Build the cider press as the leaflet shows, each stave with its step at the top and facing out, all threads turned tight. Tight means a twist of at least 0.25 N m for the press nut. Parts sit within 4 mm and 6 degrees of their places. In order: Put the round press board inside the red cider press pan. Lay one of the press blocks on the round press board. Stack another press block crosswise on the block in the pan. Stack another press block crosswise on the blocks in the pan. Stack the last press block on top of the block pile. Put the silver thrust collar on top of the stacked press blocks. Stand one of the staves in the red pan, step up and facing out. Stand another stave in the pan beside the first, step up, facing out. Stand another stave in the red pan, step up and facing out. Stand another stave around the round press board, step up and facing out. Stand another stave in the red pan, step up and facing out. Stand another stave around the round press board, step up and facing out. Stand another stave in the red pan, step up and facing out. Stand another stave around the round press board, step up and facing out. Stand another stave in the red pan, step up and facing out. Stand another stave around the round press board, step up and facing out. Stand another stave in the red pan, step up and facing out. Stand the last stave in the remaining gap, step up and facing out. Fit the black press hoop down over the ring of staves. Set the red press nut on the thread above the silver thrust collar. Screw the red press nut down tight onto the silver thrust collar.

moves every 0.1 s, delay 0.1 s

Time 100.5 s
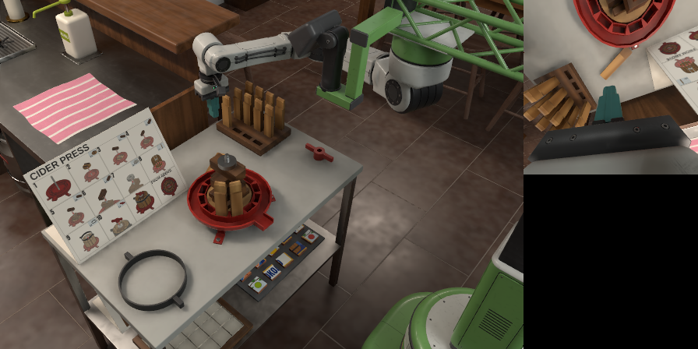C544 R461737568500600499419500442000e545684585

R495557495501533500540e495533488
R495560494500534500540e495537485
R495558494500533500534e495535484
R495551495500529500500e496530484
R496541496501524501500e496524486
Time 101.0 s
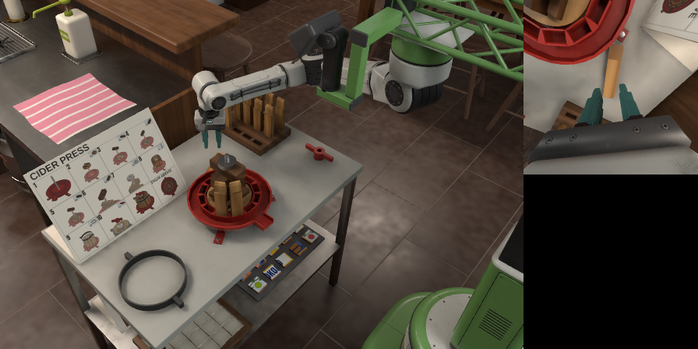C544 R458770565501600500400501503036e542701578

R498530498501517501500e499517490
R498520498500511501500
R499511499500507500500
R499505499500504500500
R500502500
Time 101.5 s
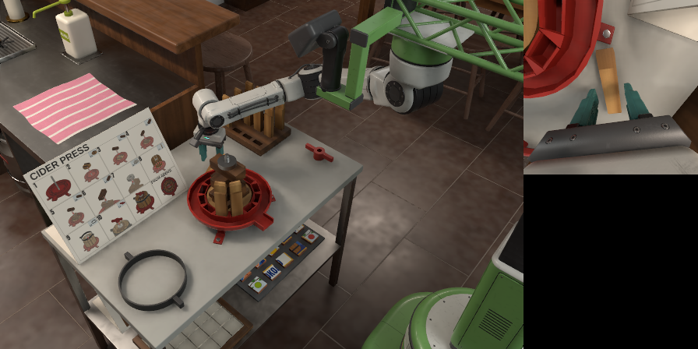C544 R457782564500600500404500527048e541709573

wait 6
R500499500
hold
hold
hold
R501504500500501500500
R502509500500502500500
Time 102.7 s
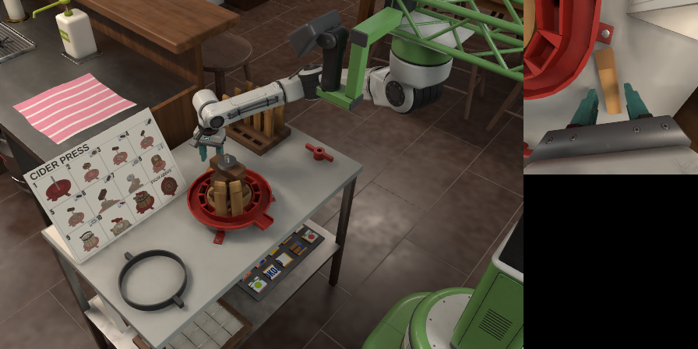C544 R456783564500600500404500528048e541710573

R502515500500502500500
R501517500500502500500
R501517500
R500514499500500500460
R500509500500500500460
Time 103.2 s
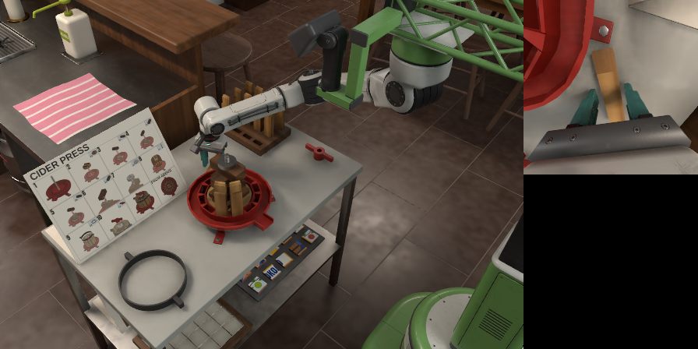C544 R457790564500600500405501531048e541714570

R500505500500500500460
hold
R500501500500500500460
hold
hold
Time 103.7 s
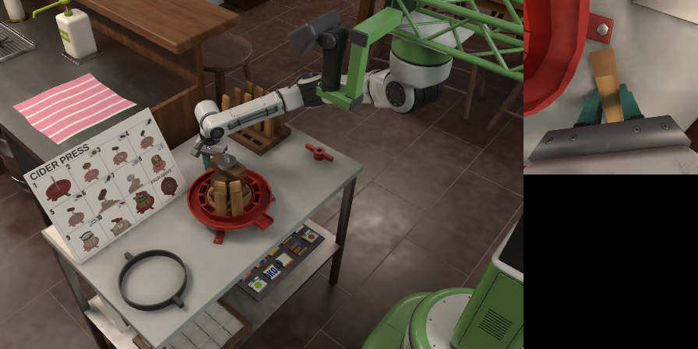C544 R457793564501600500405501531034e540715569

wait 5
R501496500e501495504
R501490500
R500479500
R499469500
R500460500
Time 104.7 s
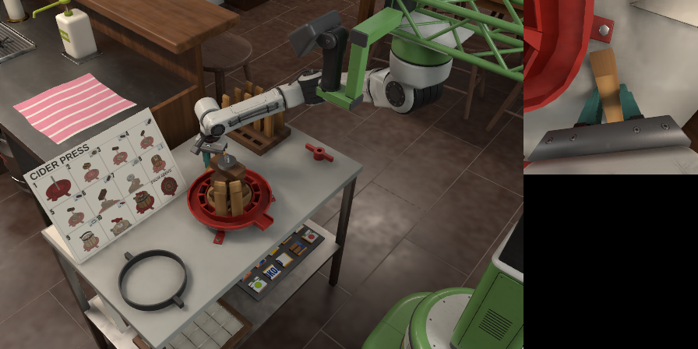C544 R457789564500600500405500531033e541713571

R501454501500499500500e502479514
R501450499500497500500e501475514
R501449501500497500500e500475512
R501450502500496500500e501476511
R501452504500495500500e500476510
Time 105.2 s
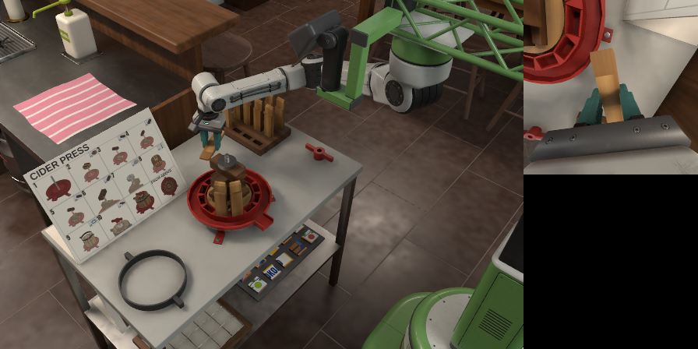C544 R457765564500600500404500528033e542702578

R502459505500492499500e499477508
R502467506500489499500
R503481508500486500500
R503495511499484500500
R505508513499480500500
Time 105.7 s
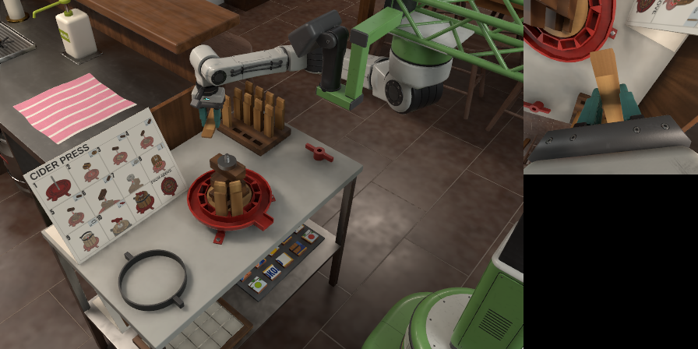C544 R458746566500600501401500514033e543692582

R505517514500476500500
R505525515501475500500e507506502
R505532516500474500500e506508501
R506537516500474500500e506511500
R506541516500474500500e505514498
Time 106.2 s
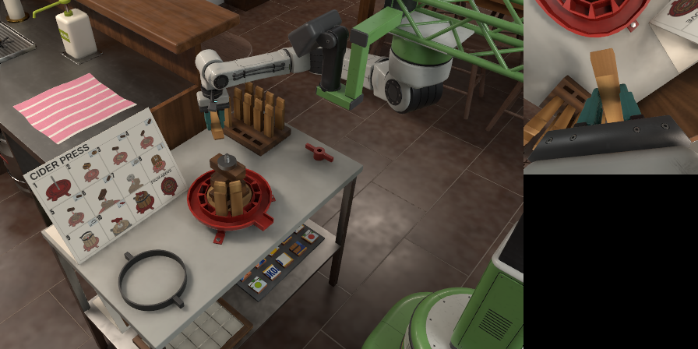C544 R460754574500600500403500474033e546694583

R505543515500474500500e505516496
R505544515500475501500e502515496
R505540513501477501500
R504534512501480500500
R503526509500485500500
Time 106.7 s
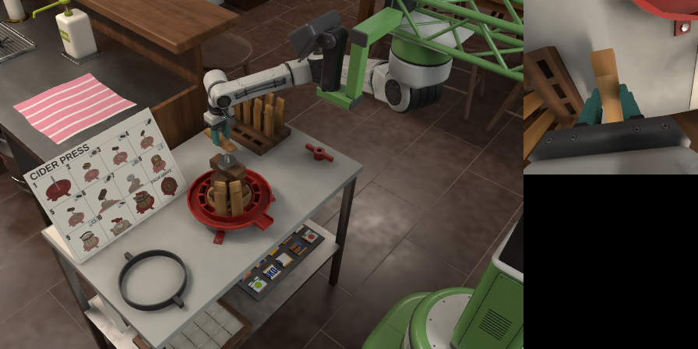C544 R463777582500600500426500433033e548702581

R503519506500489500500
R502510504500493500500
R501506502
R500502501500499500500
hold
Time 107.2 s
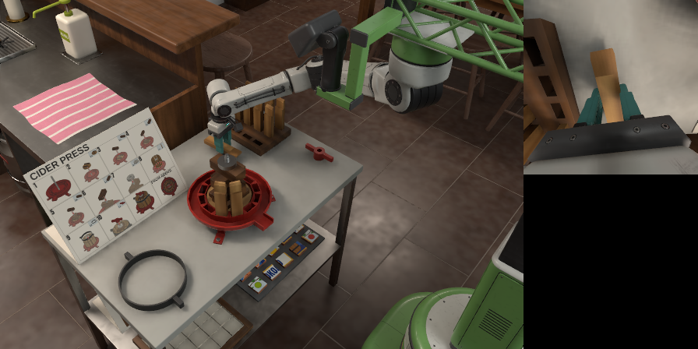C544 R465788586500600500443500418033e547706579

hold
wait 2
R500503500500499501500
R500506499499498501500
R500509499
R500509500
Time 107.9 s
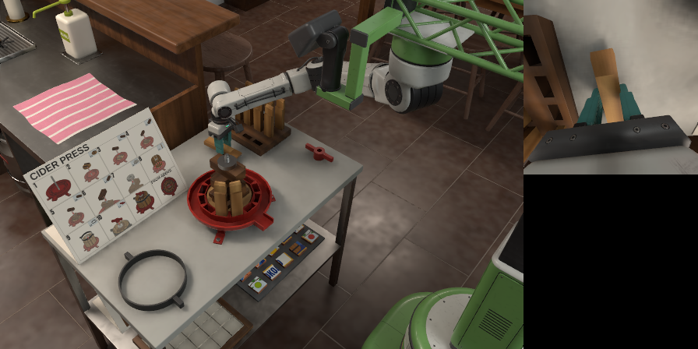C544 R465789586500600500444500417033e547707579

R500507500
R500504500
R500502499
hold
hold
